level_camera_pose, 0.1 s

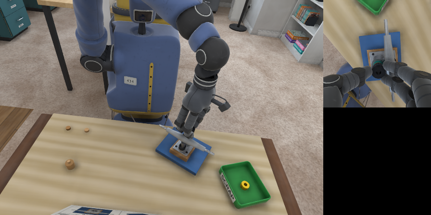R 138 490 430, 0 100 1, -69 1 -73, 18, tips 0 -21 176, 15 21 177, -15 19 178. Camera 625, 6 69 72, 100 -8 0
R534622358500600501431501427018t500500500i500500500m500500500

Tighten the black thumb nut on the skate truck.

R535622357500600501406500466002t500512495i500491497m500489496
